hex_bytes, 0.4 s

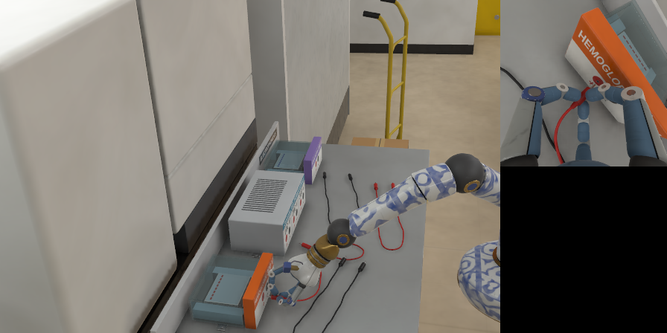R -7 1060 1265, -69 72 -5, -13 -5 99, 10, tips 0 -13 132, 11 6 132, -12 7 132. Base. Camera 1109, -3 47 88, 100 7 0

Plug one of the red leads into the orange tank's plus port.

82A828841800800800FFF8008008007F28017F67FD80C80C800800800
